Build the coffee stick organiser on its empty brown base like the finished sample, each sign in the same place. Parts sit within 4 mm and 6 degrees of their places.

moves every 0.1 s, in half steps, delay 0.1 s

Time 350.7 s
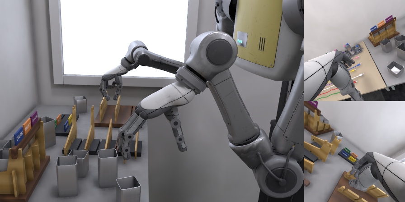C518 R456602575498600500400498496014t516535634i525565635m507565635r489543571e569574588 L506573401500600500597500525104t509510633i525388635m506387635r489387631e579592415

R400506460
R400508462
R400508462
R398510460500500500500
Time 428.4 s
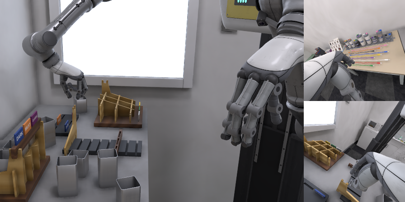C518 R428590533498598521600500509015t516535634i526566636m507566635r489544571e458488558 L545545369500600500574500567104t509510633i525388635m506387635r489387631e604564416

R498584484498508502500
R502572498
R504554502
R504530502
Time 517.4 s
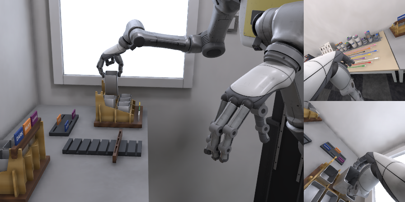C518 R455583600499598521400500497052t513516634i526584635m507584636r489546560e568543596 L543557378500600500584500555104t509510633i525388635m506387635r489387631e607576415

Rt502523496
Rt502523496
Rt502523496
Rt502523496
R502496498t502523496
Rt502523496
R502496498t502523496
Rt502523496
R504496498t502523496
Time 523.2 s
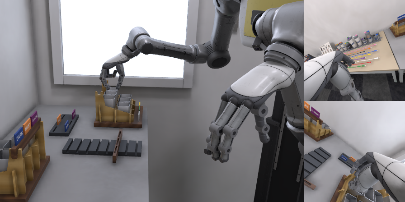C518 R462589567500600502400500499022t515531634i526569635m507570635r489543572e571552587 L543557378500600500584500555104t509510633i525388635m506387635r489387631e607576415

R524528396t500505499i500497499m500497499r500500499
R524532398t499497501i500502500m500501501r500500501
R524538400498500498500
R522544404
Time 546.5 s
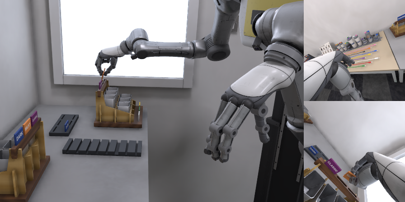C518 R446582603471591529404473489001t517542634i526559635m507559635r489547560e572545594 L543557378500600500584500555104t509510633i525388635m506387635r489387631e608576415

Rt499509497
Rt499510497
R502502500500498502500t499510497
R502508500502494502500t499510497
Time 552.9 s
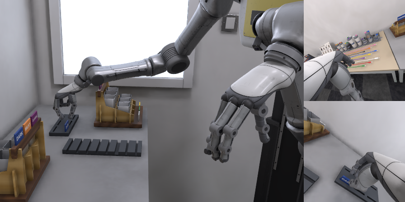C518 R414618555499600500400499496014t516535634i525566635m507566635r489543571e526556571 L543557378500600500584500555104t509510633i525388635m506387635r489387631e607576415

hold
R502514498
R504532498
R504538496
R502532498t500502500i500499500m500498500
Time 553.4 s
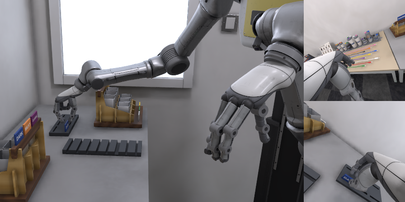C518 R414623555499600500400499496014t516535634i525566635m507566635r489543571e526557569 L543557378500600500584500555104t509510633i525388635m506387635r489387631e607576415

R502520500t501505500i500495500m500495500
R504510500m500495500
Rt501504500i500495500m500495500
Rt501504500i500495500m500495500
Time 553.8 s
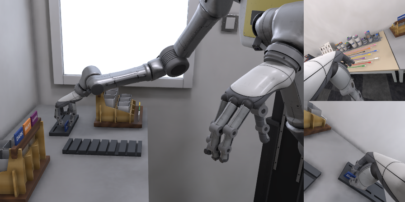C518 R414628555499600500400499496005t517540634i525561635m507561635r489543571e525558567 L543557378500600500584500555104t509510633i525388635m506387635r489387631e607576415

Ri500495500m500495500
Rt500501500i500499500m500499500
Rt501506498i499498499m500498498
Rt501510496i499497498m499496497r500500497
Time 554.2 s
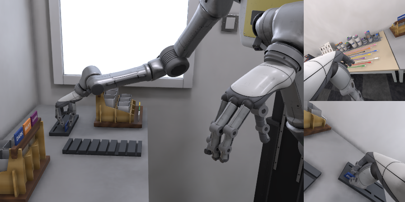C518 R414627555499600500400499496003t517540635i526559636m507559636r489543571e525558567 L543557378500600500584500555104t509510633i525388635m506387635r489387631e607576415

Rt501512496i499495498m499494497
R502496500t501511496r500500497
R502486500t501511496i499494498r500500497
R502474500t501511497r500500497
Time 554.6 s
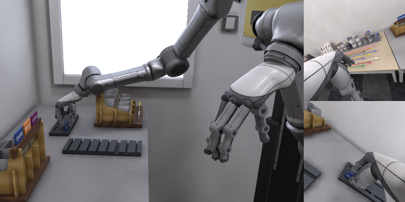C518 R414627555499600500400499496001t517542634i526559635m506559635r489543568e525558567 L543557378500600500584500555104t509510633i525388635m506387635r489387631e607576415

R506456504t501510497r500500497
R508438510t501511497r500501497
R514422522t501511496r500501497
R520414536t501511496r500501497
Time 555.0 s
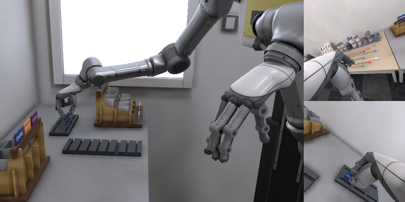C518 R415617557499600500400499496001t517542634i526559635m506559635r489544564e527556571 L543557378500600500584500555104t509510633i525388635m506387635r489387631e607576415

R526416548500500500500t501511496r500501498
R532420558t500511497
R536428564t500510497r500502499
R536434568500500500500t500511496
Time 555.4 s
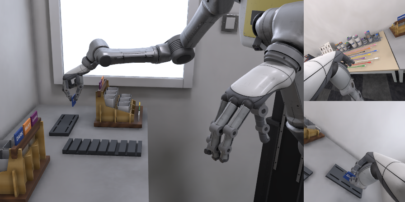C518 R421599568498600500400498496001t517542634i526559635m506559635r489545561e532549584 L543557378500600500584500555104t509510633i525388635m506387635r489387631e607576415

R538438572502500502500t500511496
R540442574506500504500t500511496
R544448576512500510500t500511496
R544452576516498514500t500510496
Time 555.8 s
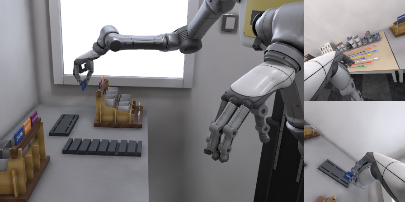C518 R428586585495600503400495496001t517542634i526559635m506559635r489547560e542539596 L543557378500600500584500555104t509510633i525388635m506387635r489387631e607576415

R546456576518498516500t500510497
R546458576518498518500t500511497
R548466580520498518500t500511497
R548476580520498518500t500511497
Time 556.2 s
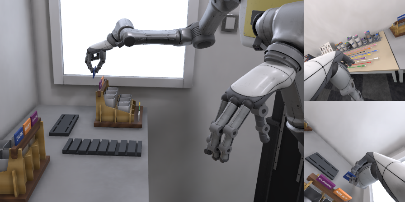C518 R437577602482597516402483493001t517542634i526559635m506558635r489547560e557534602 L543557378500600500584500555104t509510633i525388635m506387635r489387631e607576415

R546496576518498516500t500511496
R540516568516498514500t500511496
R526532544510500510500t500511496
R512536518t500511496
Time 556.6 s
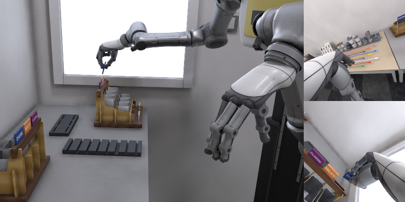C518 R445577619471592528404473489001t517542634i526559635m506558635r489547560e570534603 L543557378500600500584500555104t509510633i525388635m506387635r489387631e607576415

R506524504502500502500t500511496
Rt500511496
R502498498502500500500t500511497
Rt500511497
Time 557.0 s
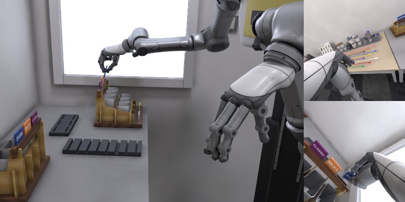C518 R446582620470591529405472489001t517542634i526559635m506558635r489547560e572537600 L543557378500600500584500555104t509510633i525388635m506387635r489387631e607576415

Rt500511497
R502500500t500511496
R502504498500498502500t500511496
R500510498500496502500t500511496
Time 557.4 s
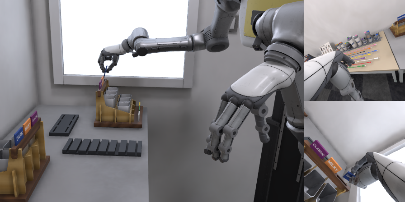C518 R446582620470591529405472488001t517542634i526559635m506559635r489547560e572537600 L543557378500600500584500555104t509510633i525388635m506387635r489387631e607576415

R500514498t500511496
R502514498t500511496
R504508496t500511496
R504504496t500511496
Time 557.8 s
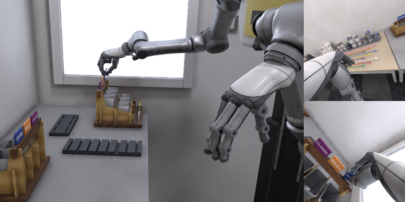C518 R446586620469591529405472487001t517542634i526559635m506558635r489547560e571538600 L543557378500600500584500555104t509510633i525388635m506387635r489387631e607576415

R504502496500500498500t500511496
R504502496500502492500t499511497
R498500496494506482500t499511497
R492498498488508474500t499511497
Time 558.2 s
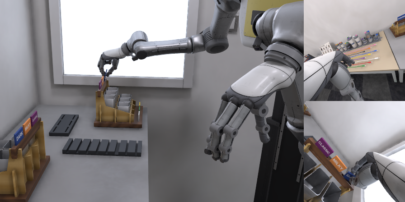C518 R446587619473592528404476488001t517542634i526559635m506558635r489547560e571538600 L543557378500600500584500555104t509510633i525388635m506387635r489387631e607576415

R490500500484508470500t499511496i498494497
R490500502480506470500t499511496
R494500504474502480500t499511496
R500500508470500492500t499510496
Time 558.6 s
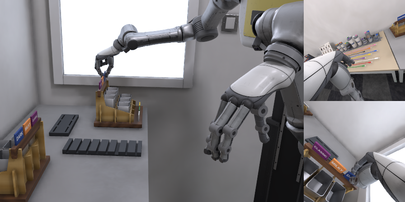C518 R444588619495599516400496495001t517542634i525559635m506558635r489547560e560527607 L543557378500600500584500555104t509510633i525388635m506387635r489387631e607576415

R502502508476500500500t499510496
R502504506484500502500t499511496i499494498
R502504504492500500500t499511496
R502504502t499511497m500495498
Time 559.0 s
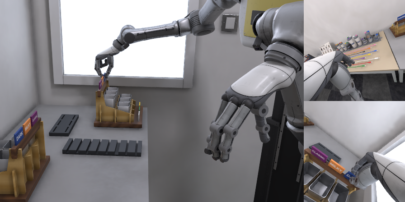C518 R444589620497600500400497495001t517542634i525559635m506558635r489547560e556521609 L543557378500600500584500555104t509510633i525388635m506387635r489387631e607576415

Rt499511497
Rt499511497
Rt499511496
Rt499511496
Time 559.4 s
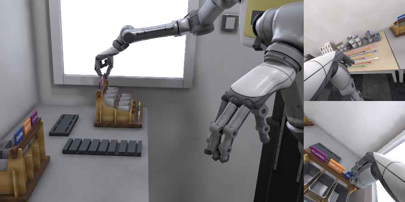C518 R444589620497600500400497495001t517542634i525559635m507558636r489547560e555521609 L543557378500600500584500555104t509510633i525388635m506387635r489387631e607576415

Rt499508497i499495498m500496498
Rt500503499i500498499m500499499
Rt500499500i500501500m500501500
hold
Rt500499500i500501500m500501500
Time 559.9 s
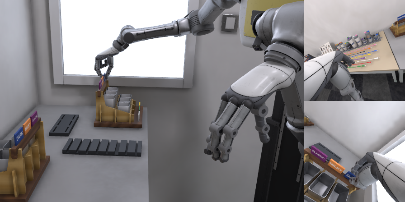C518 R444590620497600500400497495002t517541634i526559635m507559635r489547560e555521609 L543557378500600500584500555104t509510633i525388635m506387635r489387631e607576415

Ri500501500m500501500
Rt500497500i500503500m500503500
Rt499497500i500504500m500504500
Ri500503500m500504500r500499503
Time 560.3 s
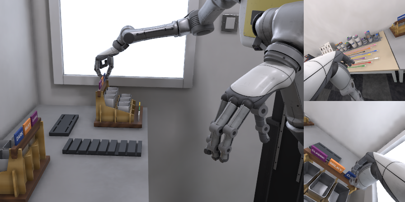C518 R444590620497600500400497495006t517539634i526561635m507561636r489547560e555521609 L543557378500600500584500555104t509510633i525388635m506387635r489387631e607576415

Rr500498506
R504496498r500497507
R504484498r500498506
R504470500t500498500i500502500m500501500r500499505
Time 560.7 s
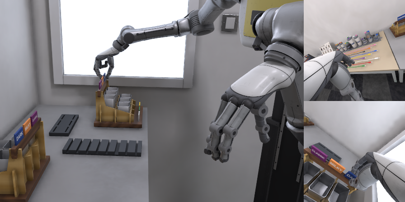C518 R444590620497600500400497495012t516537634i526564635m507565636r489544566e556521609 L543557378500600500584500555104t509510633i525388635m506387635r489387631e607576415

R506452498t499495500i500505500m500505500
R512438494t499492500i500508500m500508500
R528434480t498490500i500510500m500510500
R546438468t499491500i500510500m500509500
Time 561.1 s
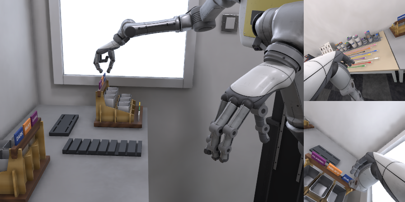C518 R445580619497600500400497496021t516532634i526569635m507569635r489543571e558517612 L543557378500600500584500555104t509510633i525388635m506387635r489387631e607576415

R562456460m500506500
R572474454
R572486454498500500500
R568492458t500499500e566526482
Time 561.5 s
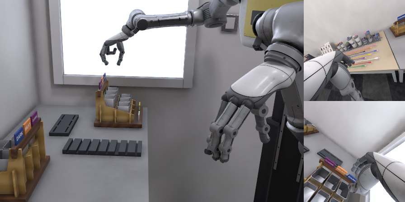C518 R457571611497600501400497496039t514524634i526579635m507578636r489543571e572513613 L543557378500600500584500555104t509510633i525388635m506387635r489387631e607576415

R556496466e552540476
R538496474e534528482
R520498484
R508500494
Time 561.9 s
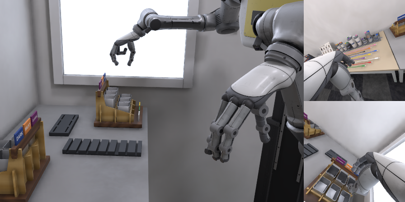C518 R469569604496600500400496496040t514523634i526579635m507579636r489543571e584519609 L543557378500600500584500555104t509510633i525388635m506387635r489387631e607576414

hold
hold
hold
hold
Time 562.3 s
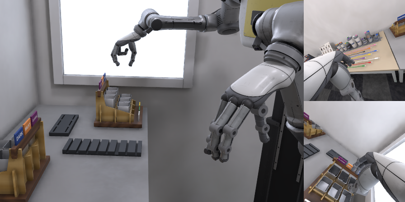C518 R470570603497600500400497496040t514523634i526579635m507579636r489543571e584519609 L543557378500600500584500555104t509510633i525388635m506387635r489387631e607576414

hold
R502498498
hold
hold
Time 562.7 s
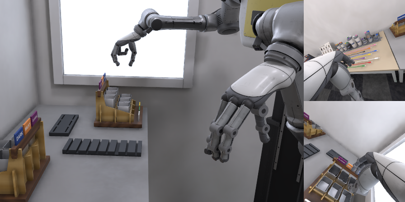C518 R470570603497600500400497496040t514523634i526579635m507579636r489543571e584519609 L543557378500600500584500555104t509510633i525388635m506387635r489387631e607576414

hold
hold
hold
hold
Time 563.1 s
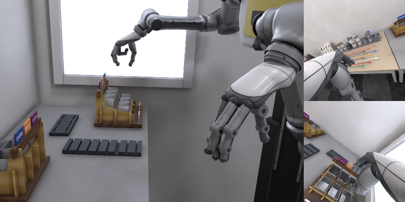C518 R470570603497600500400497496040t514523634i526579635m507579636r489543571e584519609 L543557378500600500584500555104t509510633i525388635m506387635r489387631e607576414

done
